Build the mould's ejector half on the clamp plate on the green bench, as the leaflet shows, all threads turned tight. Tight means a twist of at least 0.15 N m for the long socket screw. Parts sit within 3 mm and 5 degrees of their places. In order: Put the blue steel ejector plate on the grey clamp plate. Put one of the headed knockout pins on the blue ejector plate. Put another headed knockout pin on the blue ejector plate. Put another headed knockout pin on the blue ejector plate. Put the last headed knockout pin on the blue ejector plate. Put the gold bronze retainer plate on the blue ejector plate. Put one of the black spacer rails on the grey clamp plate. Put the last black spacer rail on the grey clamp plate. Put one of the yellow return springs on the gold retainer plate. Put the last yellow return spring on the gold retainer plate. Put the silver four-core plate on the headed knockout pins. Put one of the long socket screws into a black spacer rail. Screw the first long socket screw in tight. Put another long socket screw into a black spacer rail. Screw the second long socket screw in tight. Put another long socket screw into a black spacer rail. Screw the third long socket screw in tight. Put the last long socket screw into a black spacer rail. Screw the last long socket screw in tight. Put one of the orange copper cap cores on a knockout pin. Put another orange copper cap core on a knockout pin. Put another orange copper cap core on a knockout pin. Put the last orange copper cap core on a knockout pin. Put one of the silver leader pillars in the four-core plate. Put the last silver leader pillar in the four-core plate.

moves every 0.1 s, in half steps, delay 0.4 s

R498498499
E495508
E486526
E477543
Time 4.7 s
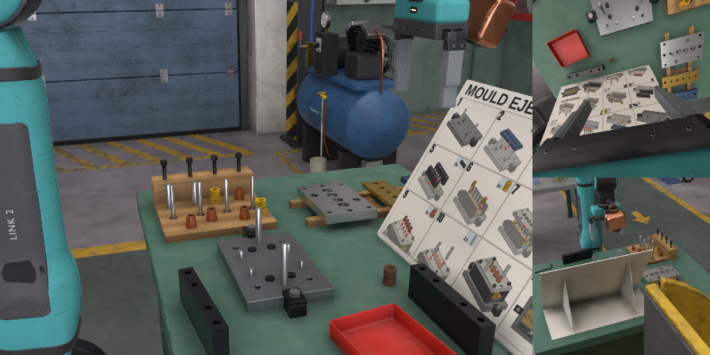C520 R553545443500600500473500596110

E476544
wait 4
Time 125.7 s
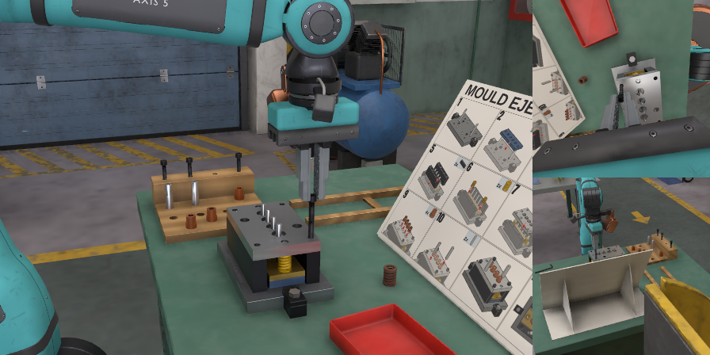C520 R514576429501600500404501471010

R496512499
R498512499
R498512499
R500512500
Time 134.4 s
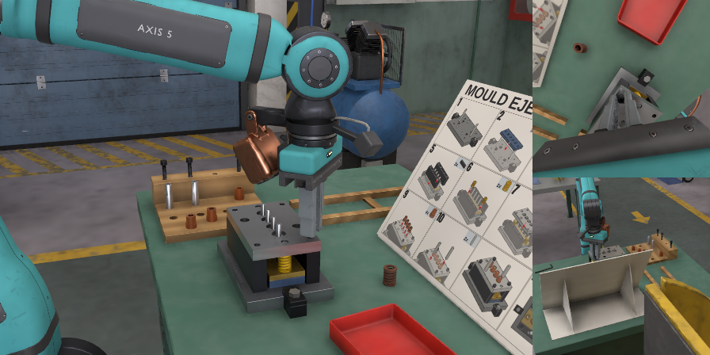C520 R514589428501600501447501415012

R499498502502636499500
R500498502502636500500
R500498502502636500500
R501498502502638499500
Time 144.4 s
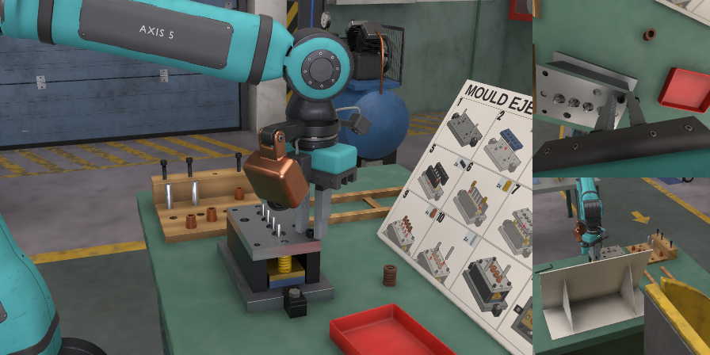C520 R514589429500600500582500443021

R498498500500364500500
R498498499498364499500
R498498499498364499500
R497498500499364498500
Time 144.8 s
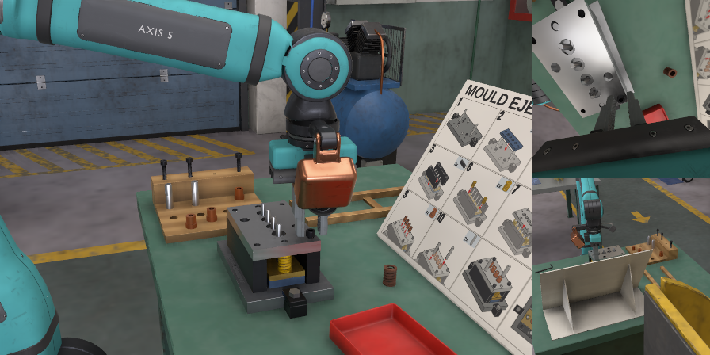C520 R514589429501600500597499523021

R498498501500364500500
R498498501500364500500
R498498500500364500500
R498498498500364498500
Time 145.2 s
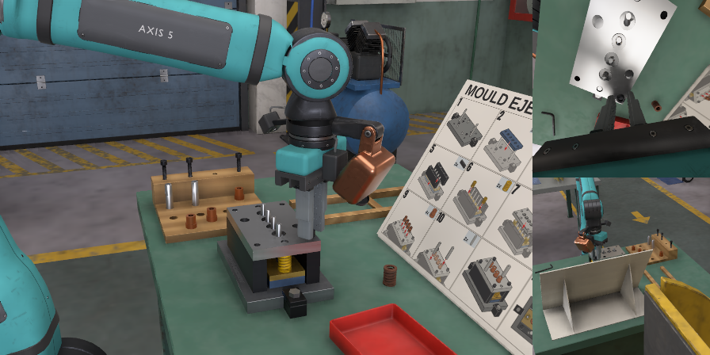C520 R514589429501600500548499587021

R498498499501364498500
R498498499500364500500
R499498499499364499500
R499498498499364498500
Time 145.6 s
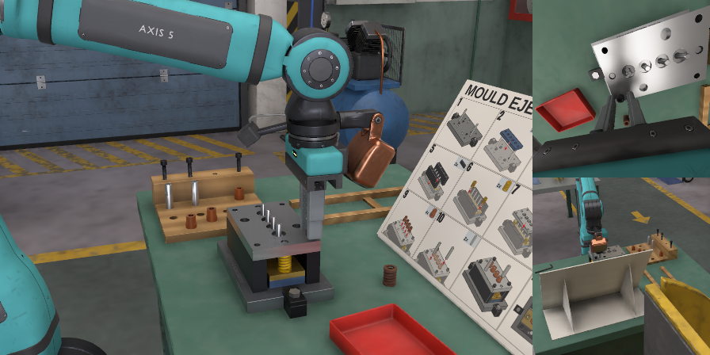C520 R514589429500600500478500597021

R497498499499364498500
R498498500498364500500
R498498500498364500500
R498498500498364500500
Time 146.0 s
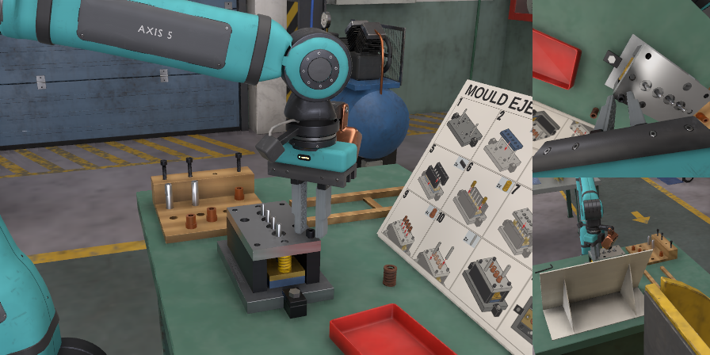C520 R514589429501600500408501539021

R498498499500364500500
R498498499499364502500
R500498500498380501500
R498498501500456500500
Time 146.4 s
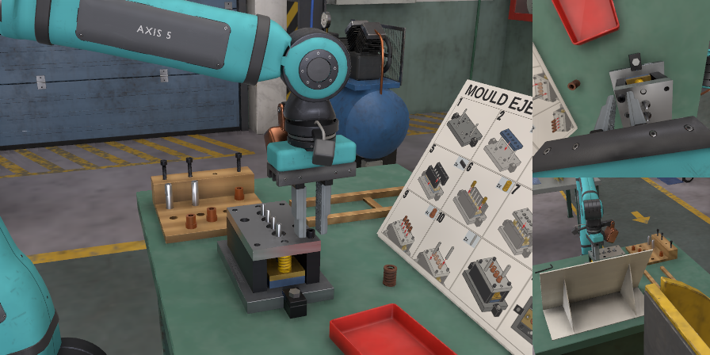C520 R514589429501600500409501458021

R498498501500546500479
R498498499500610500500
R498498501500632500500
R498498501502636499500
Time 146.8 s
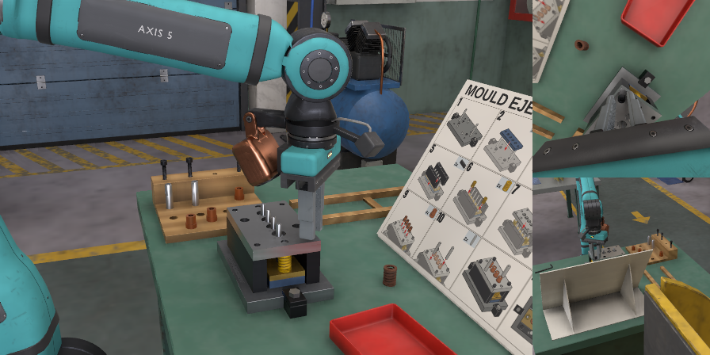C520 R514589429501600501468501405021

R499498501501638499500
R499498502503638500500
R499498502502638501500
R500498502502636498500
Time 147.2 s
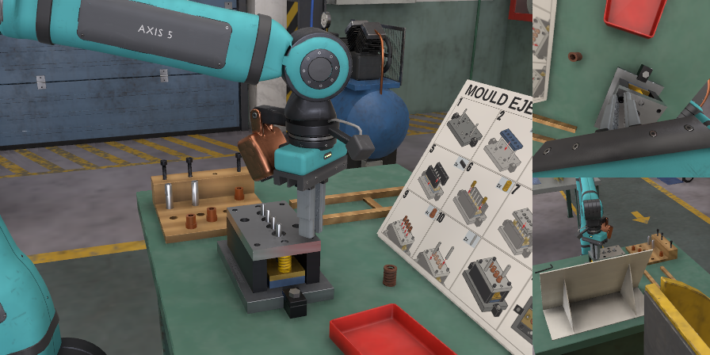C520 R514589428501600500432500427010

R500498502502636498500
R500498502501636498500
R501498502502638499500
R500498500502638499500
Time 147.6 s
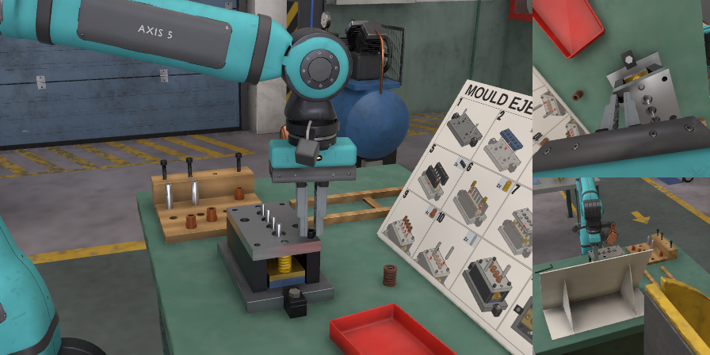C520 R514589428500600500400500502010

R499498502501638498500
R499498502501636498500
R499498502501636498500
R500498502502636500500
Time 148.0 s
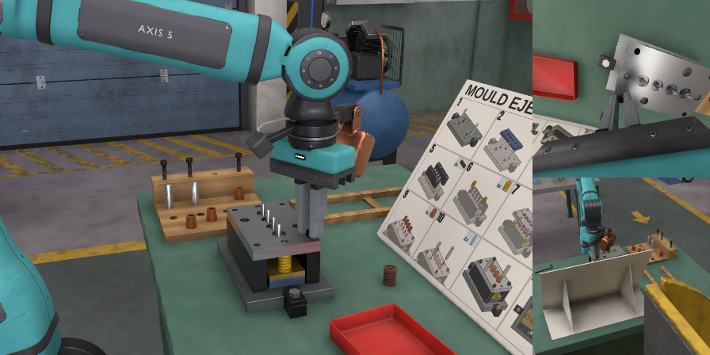C520 R514589428500600500434500575010

R500498500502638500500
R500498500502638499500
R500498500500636500500
R500498500500636500500
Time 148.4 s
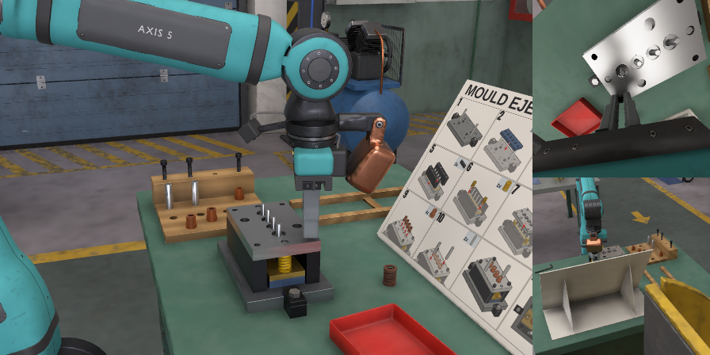C520 R514589428501600500512500599010

R500498500500636500500
R500498500500638500500
R500498500502638500500
R500498500502636500500
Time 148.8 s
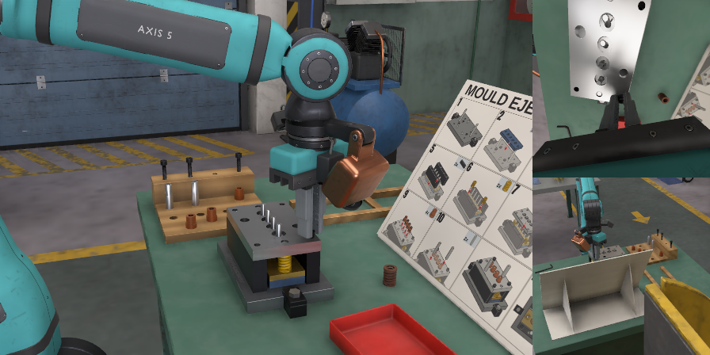C520 R514589429501600501582499557010

R500498500502636500500
R500498500502636499500
R498498501502630499500
R499498501500590500500
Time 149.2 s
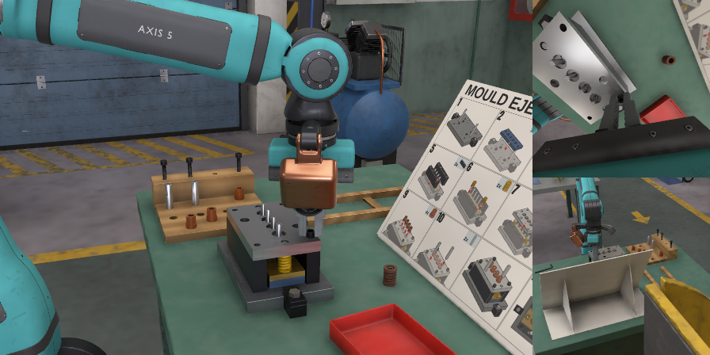C520 R514589429501600500597499478010

R499498502502546501500
hold
hold
hold
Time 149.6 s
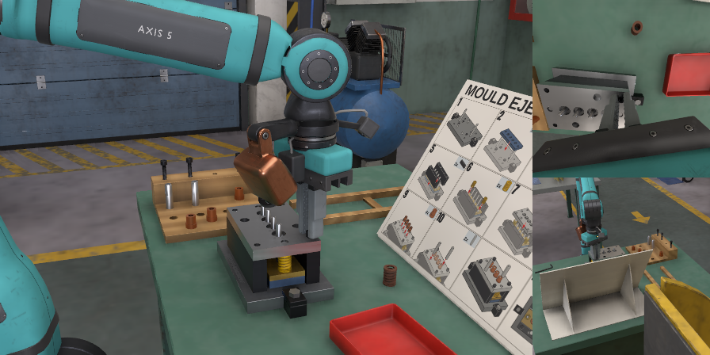C520 R514589428501600500550500413010

R500498500501454498510
R500498500501408498500
R498498499501372498500
R497498501498364499500
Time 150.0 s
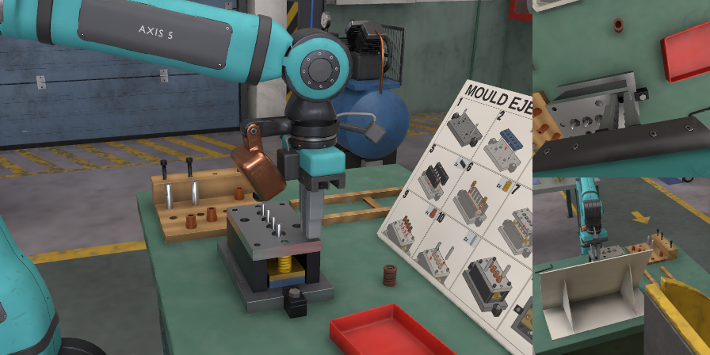C520 R514589428500600500531500405010

R497498500499364499500
R498498501499364498500
R497498499500364500500
R498498498498364498500
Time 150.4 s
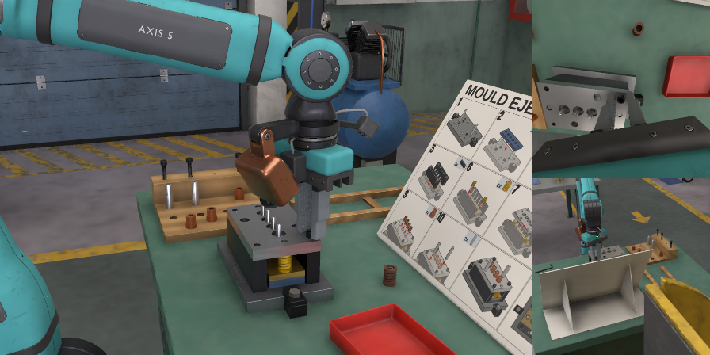C520 R515589429501600501568500427020

R498498498498364498500
R498498500499364498500
R497498501500364500500
R497498500500364500500
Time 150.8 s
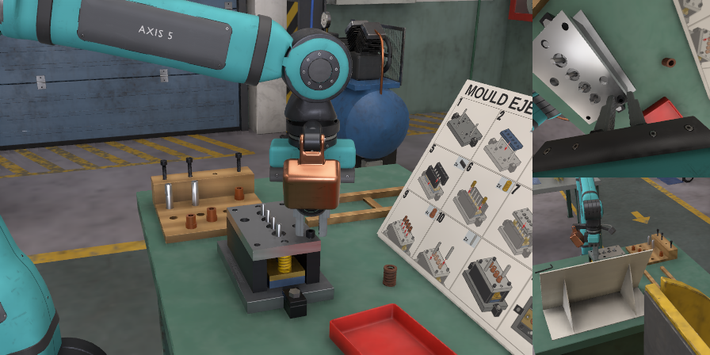C520 R514589429501600501600499491020

R497498500499364498500
R499498498499364498500
R498498499499364498500
R500498500500364500500
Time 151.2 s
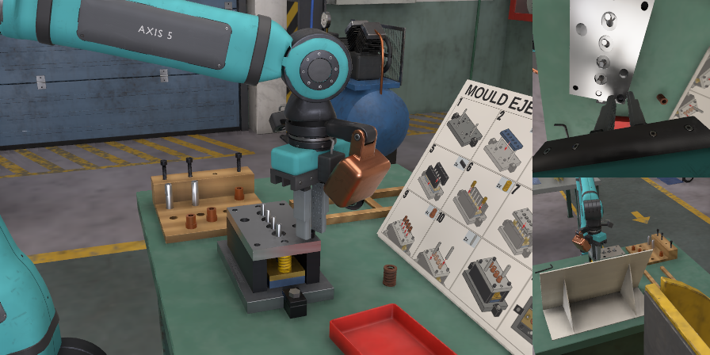C520 R514589429501600500566499575020

R498498500500364500500
R498498499500364500500
R498498499498364499500
R499498499499364499500
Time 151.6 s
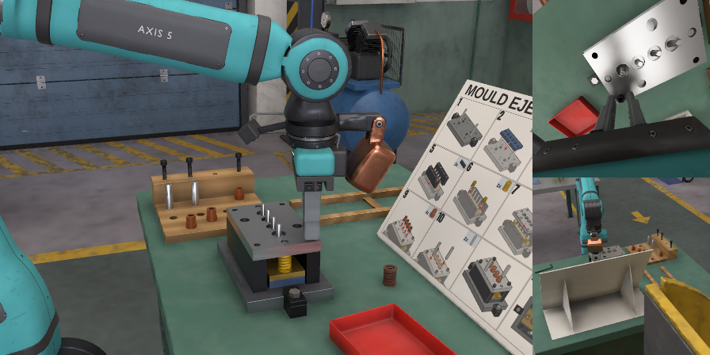C520 R514589429501600500488500599020

R497498500499364498500
R497498499500364500500
R498498500500364500500
R500498500498364500500
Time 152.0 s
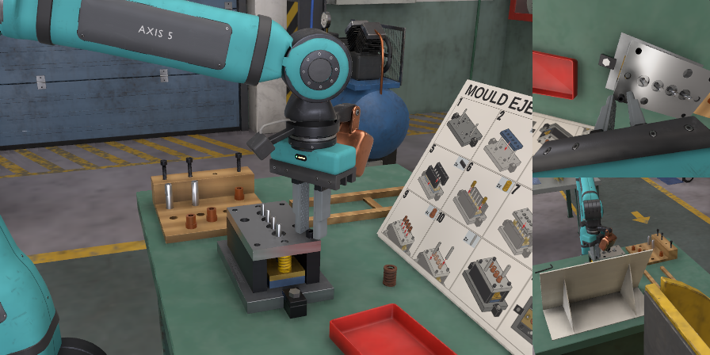C520 R514589429501600500418500558020

R498498500498364500500
R498498499498364499500
R498498499500364500500
R499498498498380501500
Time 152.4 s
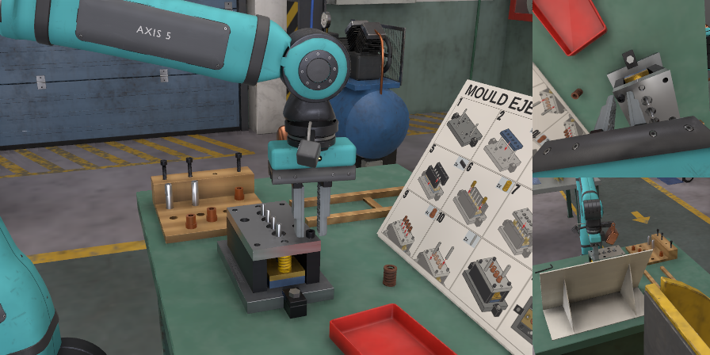C520 R514589429501600501402501478020

R497498499498458501500
R498498501500546500479
R498498501500610500500
R498498501502632499500
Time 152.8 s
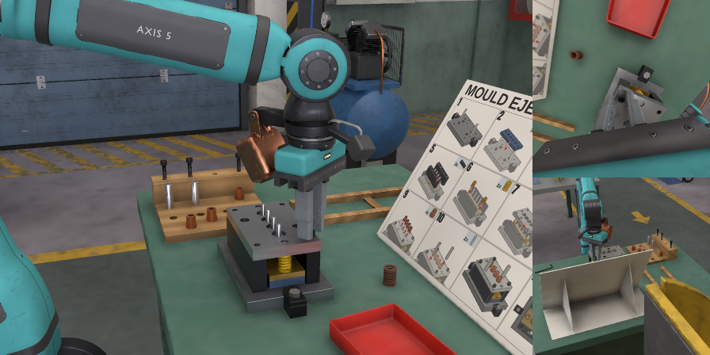C520 R514589429501600501442501419020

R498500501502636499500
R499500501503636500500
R499500502503636499500
R499500502503638499500
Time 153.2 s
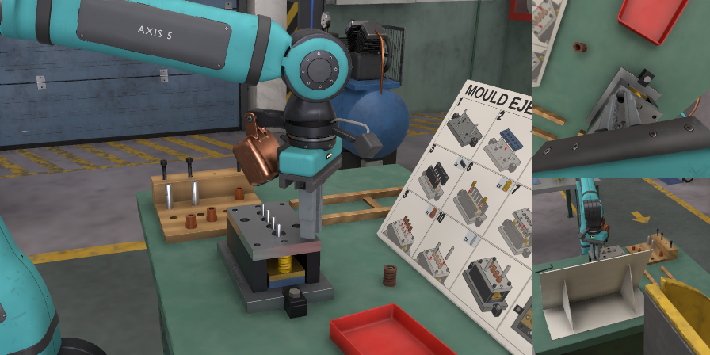C520 R514589428501600500447501415011

R500500502502638498500
R500500502502636500500
R500500502502636500500
R501500502502636499500
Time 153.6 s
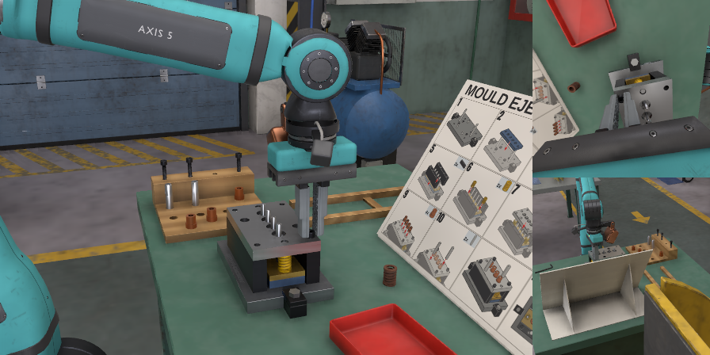C520 R514589428501600500404501471010

R501500502502636499500
R500500503501636498500
R499500502501636498500
R499500502501638498500
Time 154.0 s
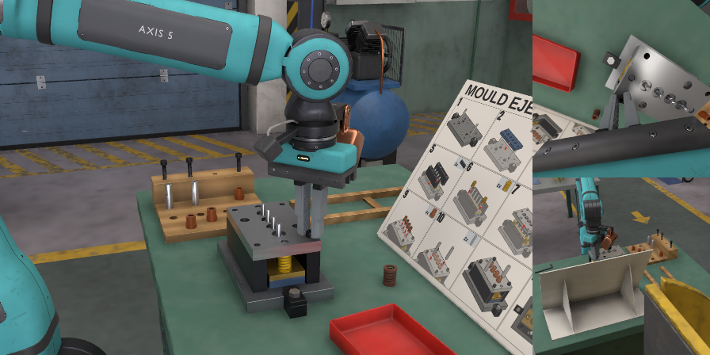C520 R514589428500600500421500561010

R500500500502638498500
R500500500502636500500
R500500500502636499500
R500500500500636500500
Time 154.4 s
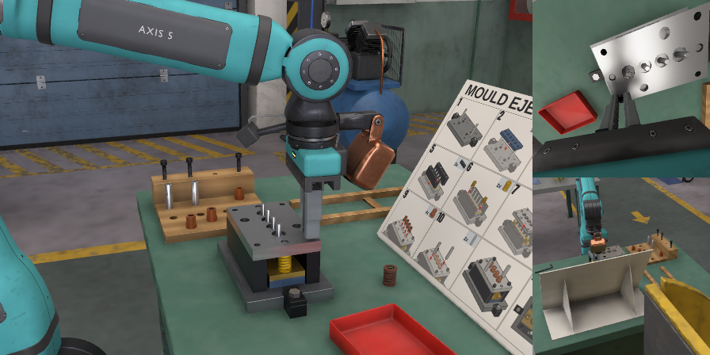C520 R514589428500600500492500600010

R500500500500636500500
R500500500500636500500
R500500500502636501500
R500500500502636500500
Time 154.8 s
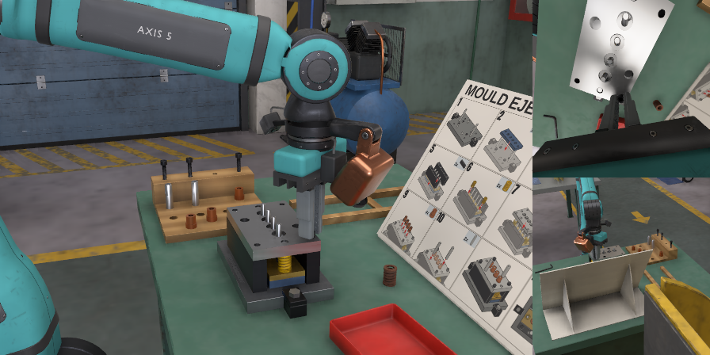C520 R514589429501600501568499573010

R500500500502636500500
R500500500502636500500
R500500500503636501500
R498498501503630500500
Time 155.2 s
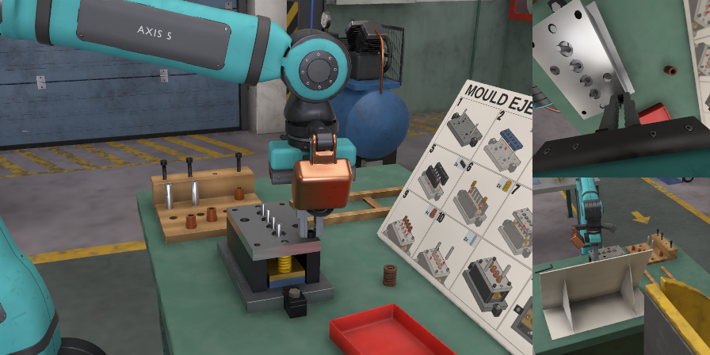C520 R514590429501600500600499509010

R499498502502590501500
R499498502500546500500
hold
hold
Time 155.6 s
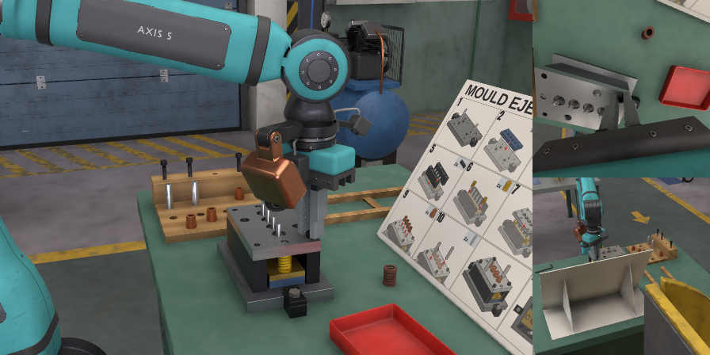C520 R514590429501600500573499432010

hold
R498498499500500500500
hold
hold
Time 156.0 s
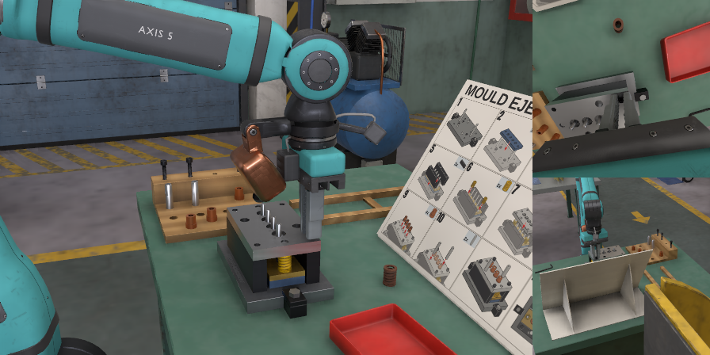C520 R514590428501600500531500405010

hold
R497498501500456500510
R497498501500414500500
R497498501500380500500
R498498499500370500500
R499498499499366499500
R499498498499364498500
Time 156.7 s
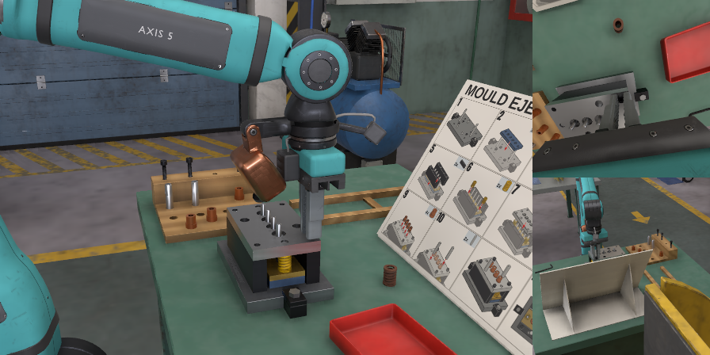C520 R514590429501600500536500407018

R498498501499364498500
R498498500500364498500
R498498500500364500500
R498498500498364500500
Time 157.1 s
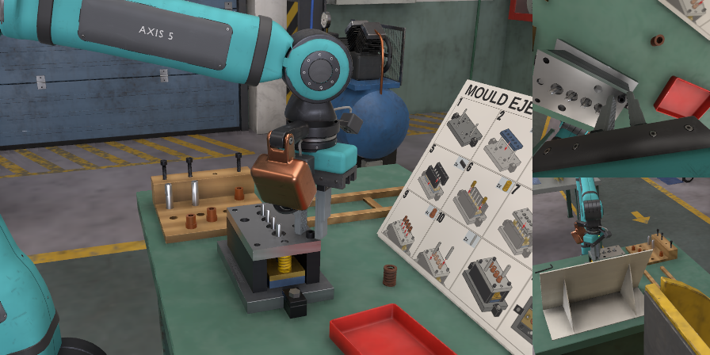C520 R514590429500600500586500448020

R498498499498364499500
R498498499499364497500
R499498499501364499500
R497498499500364500500
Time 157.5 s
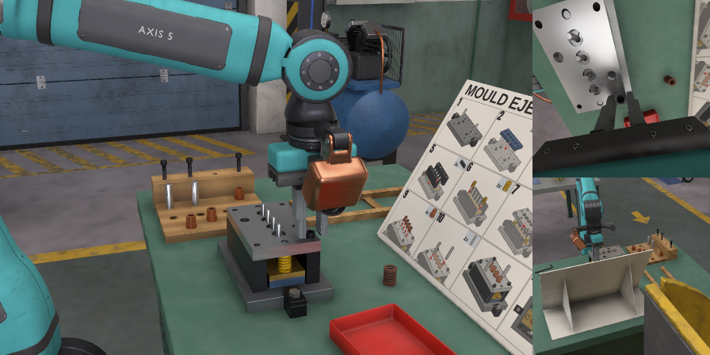C520 R514590429501600501592499538020

R497498499500364500500
R498498500498364498500
R498498500500364498500
R498498499500364500500
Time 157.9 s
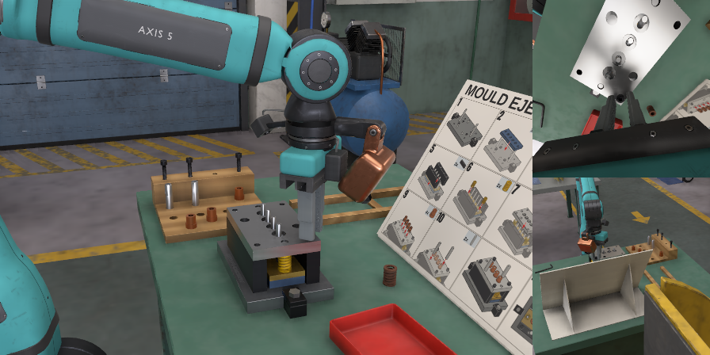C520 R514590429501600500533499594020

R498498499500364500500
R498498499498364499500
R499498498499364498500
R497498499500364500500
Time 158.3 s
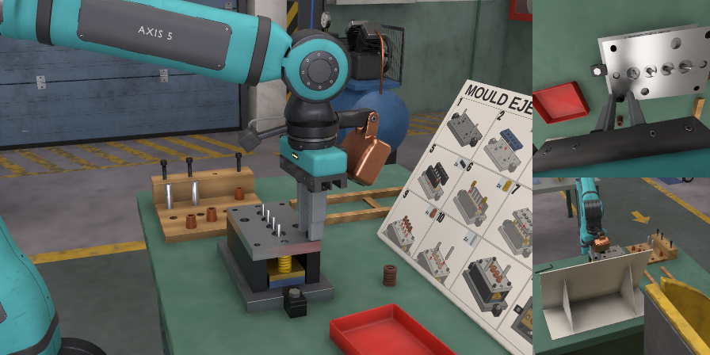C520 R514590429501600500462500592020

R498498500498364500500
R498498500498364500500
R498498500498364500500
R498498499500364500500
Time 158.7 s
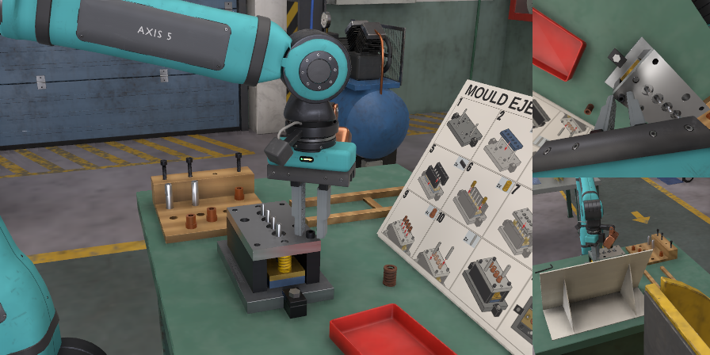C520 R514590429501600500406501534020

R500498500500364500500
R499498499500370500500
R497498499500438500500
R497498499500528500479
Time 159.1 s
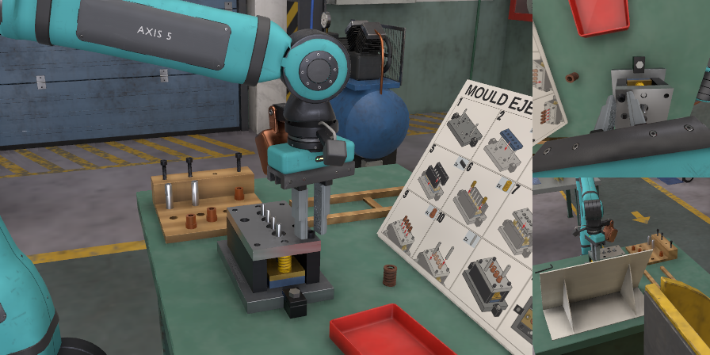C520 R514590429501600500417501444020

R498498500500600500500
R498498501500630500500
R498498501500636500500
R498500501501638502500
